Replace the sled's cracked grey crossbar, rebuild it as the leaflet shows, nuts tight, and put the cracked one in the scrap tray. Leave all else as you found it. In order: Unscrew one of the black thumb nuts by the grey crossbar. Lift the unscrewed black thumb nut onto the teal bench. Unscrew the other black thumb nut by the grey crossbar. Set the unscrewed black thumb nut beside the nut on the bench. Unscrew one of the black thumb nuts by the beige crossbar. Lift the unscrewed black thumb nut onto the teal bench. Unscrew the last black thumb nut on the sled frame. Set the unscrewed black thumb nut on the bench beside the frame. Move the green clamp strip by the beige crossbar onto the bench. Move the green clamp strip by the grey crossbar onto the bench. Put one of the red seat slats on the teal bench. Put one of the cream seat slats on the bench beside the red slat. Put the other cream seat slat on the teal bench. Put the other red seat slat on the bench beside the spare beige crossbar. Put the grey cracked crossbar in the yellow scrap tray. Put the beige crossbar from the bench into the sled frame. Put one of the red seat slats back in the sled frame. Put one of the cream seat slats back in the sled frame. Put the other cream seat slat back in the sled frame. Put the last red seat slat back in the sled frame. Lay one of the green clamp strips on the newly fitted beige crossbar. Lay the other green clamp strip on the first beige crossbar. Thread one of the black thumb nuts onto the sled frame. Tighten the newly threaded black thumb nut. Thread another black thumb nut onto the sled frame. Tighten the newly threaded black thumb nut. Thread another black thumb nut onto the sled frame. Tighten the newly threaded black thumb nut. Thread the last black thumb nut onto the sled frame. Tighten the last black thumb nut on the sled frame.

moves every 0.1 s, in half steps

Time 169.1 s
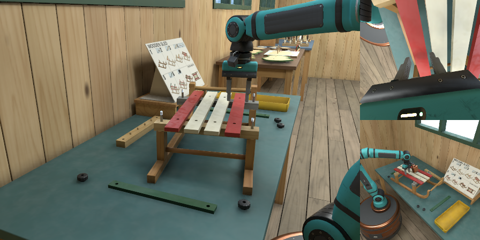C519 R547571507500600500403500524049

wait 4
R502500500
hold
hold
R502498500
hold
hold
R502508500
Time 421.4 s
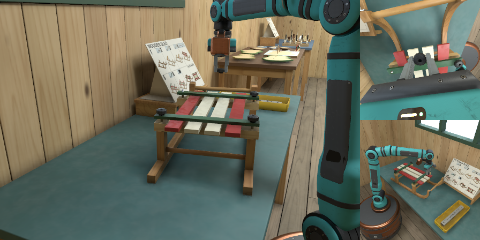C519 R538558568501600500599500490030

R350500451498404500500
R353500451500424502500
R359502453500446502500
R380508460500468502500
R407514469499482502500
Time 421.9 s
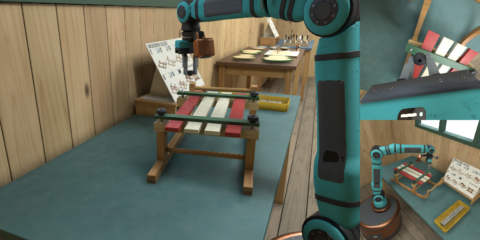C519 R507558558501600500593499537030

R443524480
R472526489
R492518494
R499508497
hold
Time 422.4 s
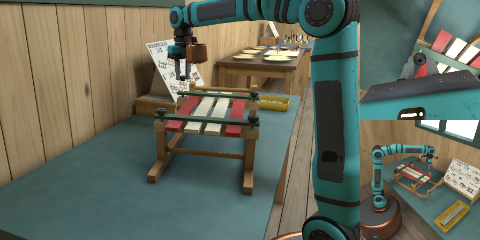C519 R502563557500600500592500539030

hold
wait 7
R503510499
R503524499
R503538499
R501542498
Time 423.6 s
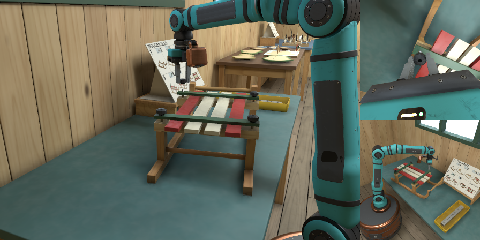C519 R502567557500600500592500539030

R501536498
R502524496
hold
hold
R501500498
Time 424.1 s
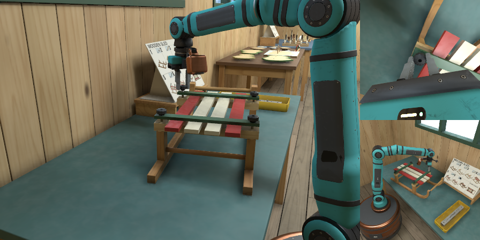C519 R502572557500600500592500539030

hold
hold
R501502498
R501506498500504500500
R501506498500532500500
R501502498500566500500
